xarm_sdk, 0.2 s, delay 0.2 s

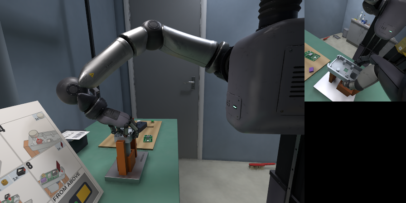R 418 -59 132, 1 -43 -90, -100 0 -1, 46, tips 12 10 104, 20 68 105, 5 68 106, -9 36 47. Base. Camera 260 361 329, 15 -97 -21, -99 -15 -4
arm.set_servo_cartesian([418.4, -58.6, 131.7, -179.2, -25.4, -90.2])
arm.set_gripper_position(486)
arm.move_thumb(12.3, 9.7, 104.5)
arm.move_index(20.5, 68.2, 105.3)
arm.move_middle(5.5, 68.5, 105.6)
arm.move_ring(-8.6, 36.3, 47.2)
base.move(0.0, 0.0, 0.0)

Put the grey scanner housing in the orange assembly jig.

arm.set_servo_cartesian([418.4, -58.2, 131.5, -179.3, -25.4, -90.2])
arm.set_gripper_position(560)
arm.move_thumb(12.6, 5.4, 104.5)
arm.move_index(20.4, 72.2, 105.5)
arm.move_middle(5.4, 72.4, 105.6)
arm.move_ring(-8.6, 36.4, 47.2)
base.move(-0.1, 0.0, 0.0)
